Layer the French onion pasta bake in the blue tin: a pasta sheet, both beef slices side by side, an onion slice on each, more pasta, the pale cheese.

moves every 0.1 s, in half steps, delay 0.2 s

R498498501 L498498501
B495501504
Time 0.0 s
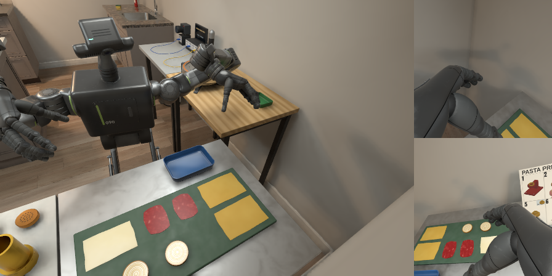C541 R417583342574565518525498403096t515488623i521606624m504606625r487607622l472604602e321610346 L535593398519567428402511485096t515512623i521394624m504394625r487393622l472396602e531590496

B483504515
R498498504 B467507528
B455510539
B449511544
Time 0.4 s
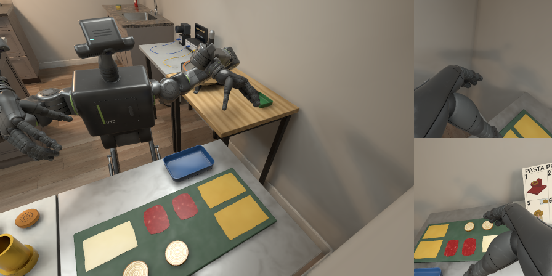C541 R420584347573565521529499404096t515488623i521606624m504606625r487607622l472604602e325610349 L536593408521568429402511481096t515512623i521394624m504394625r487393622l472396602e528590508

B451510542
B459508535
B475505522
hold
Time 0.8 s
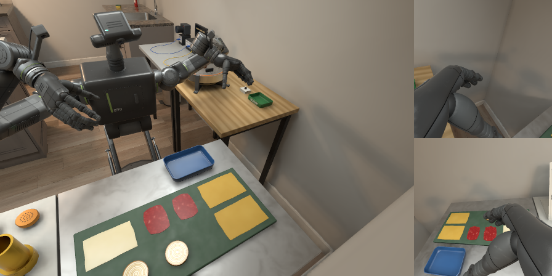C541 R429583374570565529540497408096t515488623i521606624m504606625r487607622l472604602e334610361 L536592449530566432405511469096t515512623i521394624m504394625r487393622l472396602e517590543

L503502482
hold
hold
hold
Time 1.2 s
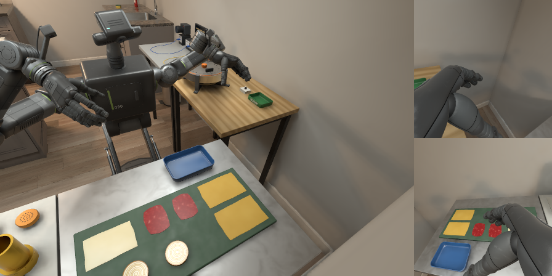C541 R430584373570565531541499409096t515488623i521606624m504606625r487607622l472604602e335611362 L537593449531567433406511468096t515512623i521394624m504394625r487393622l472396602e516590546

hold
hold
hold
hold
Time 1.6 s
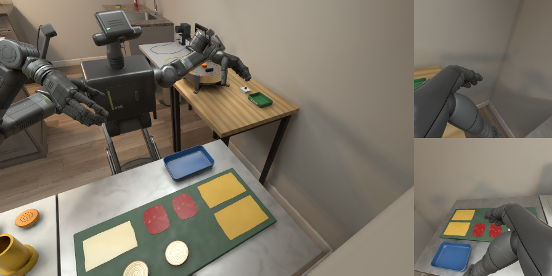C541 R430583375570565530541498409096t515488623i521606624m504606625r487607622l472604602e335610362 L536593451531567432406511468096t515512623i521394624m504394625r487393622l472396602e516590546

hold
hold
Rm500497500
Ri498500500m500480498r500487501l500497502
Ri496500500m500453483r500460494l502476507
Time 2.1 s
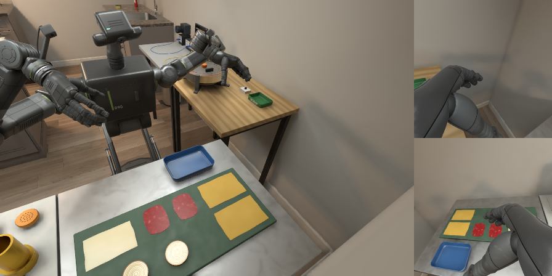C541 R430583374570565530541498409096t515488623i521606624m504606625r487607622l472604602e335610362 L536593450531567432406511468096t515512623i521394624m504394625r487393622l472396602e516590546

Ri495500500m502445459r502439468l506444494
Rm503462455r503450451l507440465
Ri498500500m502486468r502477458l504464454
Rr501496479l501492468
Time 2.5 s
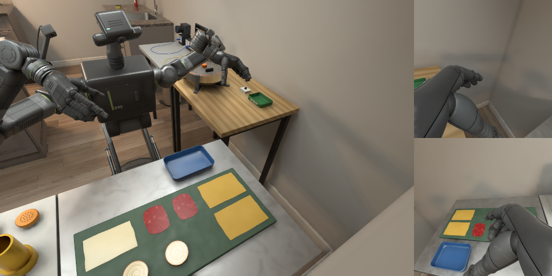C541 R430583374570565530541498409075t515488623i517605624m505550596r488551602l476560604e335610362 L536593450531567432406511468096t515512623i521394624m504394625r487393622l472396602e516590546

Rr500500494l500501486
Rr500500494l501501494
R501500502
R514504504500500503500r500500498
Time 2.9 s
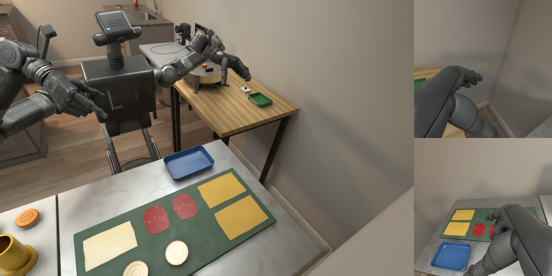C541 R430583374570565530541498409072t515488623i515606624m506544575r490540569l479539561e335610362 L536593450531567432406511468096t515512623i521394624m504394625r487393622l472396602e516590546

R533510511498498504500r500500499
R555518521497498508500e542478490
R573528529495498510500e556470491
R588536540491498514500e574462491
